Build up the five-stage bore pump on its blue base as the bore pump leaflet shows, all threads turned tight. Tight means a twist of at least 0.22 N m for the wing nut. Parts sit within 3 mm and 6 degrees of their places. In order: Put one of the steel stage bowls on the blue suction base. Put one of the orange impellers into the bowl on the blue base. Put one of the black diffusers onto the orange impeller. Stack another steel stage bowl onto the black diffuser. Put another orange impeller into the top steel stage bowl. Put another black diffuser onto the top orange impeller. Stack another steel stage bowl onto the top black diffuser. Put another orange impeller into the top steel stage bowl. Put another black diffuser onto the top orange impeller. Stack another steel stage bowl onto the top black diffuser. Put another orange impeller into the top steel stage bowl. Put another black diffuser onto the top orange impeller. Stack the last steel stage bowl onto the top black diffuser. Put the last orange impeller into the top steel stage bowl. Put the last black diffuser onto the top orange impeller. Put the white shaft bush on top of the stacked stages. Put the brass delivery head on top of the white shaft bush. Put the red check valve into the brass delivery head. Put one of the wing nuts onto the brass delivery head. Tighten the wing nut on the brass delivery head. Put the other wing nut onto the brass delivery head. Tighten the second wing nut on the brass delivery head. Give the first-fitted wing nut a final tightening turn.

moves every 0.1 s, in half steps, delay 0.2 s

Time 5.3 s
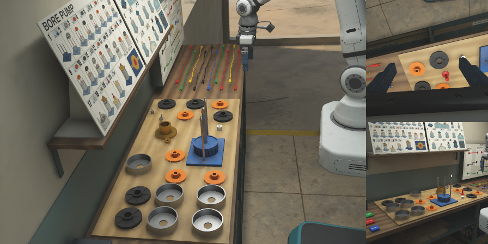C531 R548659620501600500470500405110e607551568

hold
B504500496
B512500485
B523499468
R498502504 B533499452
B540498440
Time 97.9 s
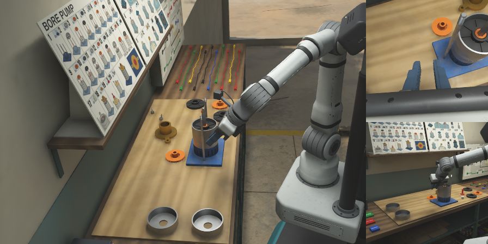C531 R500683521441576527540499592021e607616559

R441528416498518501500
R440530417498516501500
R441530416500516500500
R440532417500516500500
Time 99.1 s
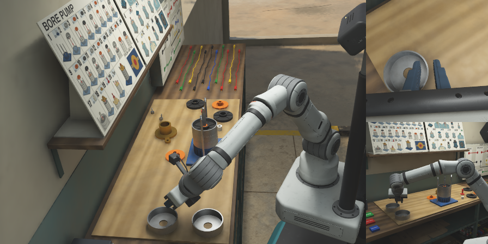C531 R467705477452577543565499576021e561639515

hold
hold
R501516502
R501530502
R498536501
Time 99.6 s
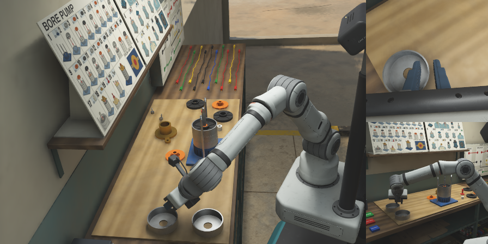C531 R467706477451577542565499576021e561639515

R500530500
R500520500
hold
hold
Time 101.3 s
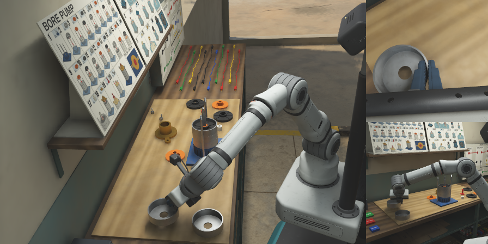C531 R468704480451577542565499576004e562638516

R529420567
R529420570
R530422571
R531422573
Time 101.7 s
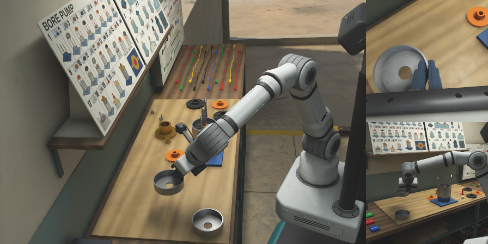C531 R474687494451577542565499576004e571629527

R531424573
R532430577500498500500
R533436581
R537442586
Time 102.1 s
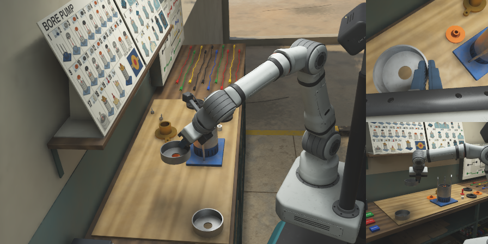C531 R480671509451577542565499576004e582622539

R540452589
R541462593
R540474596
R542486598
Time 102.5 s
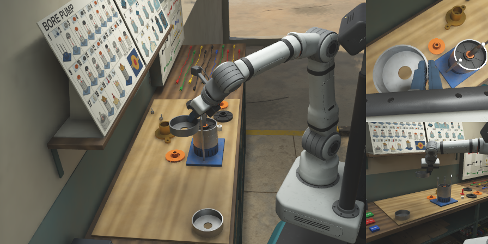C531 R488660528451577541564499577004e595617551

R543496599
R543500599500498500500
R539506592
R536510582
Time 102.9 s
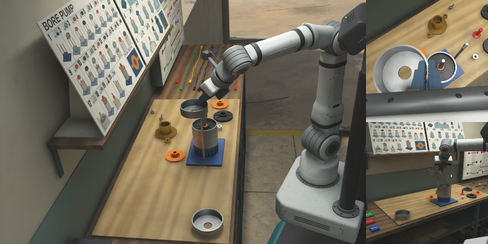C531 R497658548451577541564499577004e609616560

R526516556
R515518534
R507514515
hold
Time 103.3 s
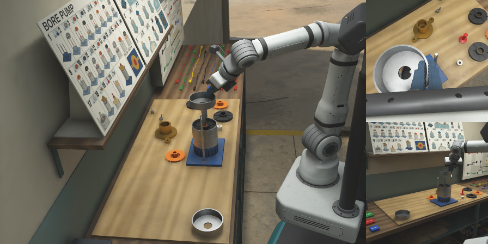C531 R504661563451577541563499578004e622617563

hold
hold
R497510500
R497526500
R500544500
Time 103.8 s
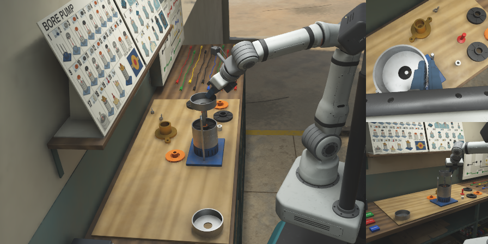C531 R504662565451577541563499577004e623618563

R502556499
R502562499500500500500
R500562500
R500550500
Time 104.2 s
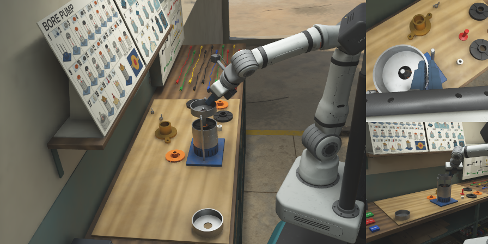C531 R504671565451577541563499577004e623617563

R500534500
R500516500
hold
hold
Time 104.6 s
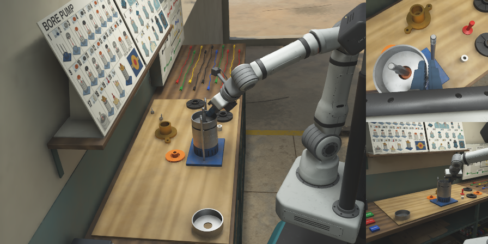C531 R504681565451577541563499577004e621617563

R500500500500500500513
hold
hold
hold
hold
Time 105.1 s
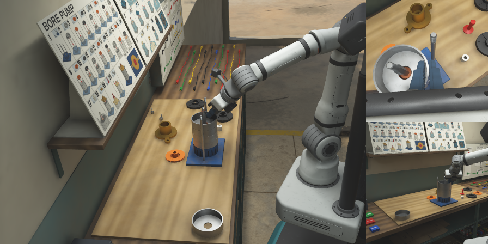C531 R504682565451577541563499577011e621617563

hold
R506492495
R517474486
R529462484500502500500
R537458488500504500500
